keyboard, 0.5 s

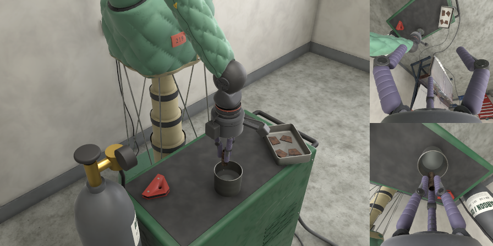R 86 643 684, -1 100 1, 19 1 -98, 15. L 181 167 785, 0 100 0, 75 0 66, 102. Camera 1510, -2 61 79, 100 4 0

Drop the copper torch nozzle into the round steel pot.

R> d3 f1 s2 x14
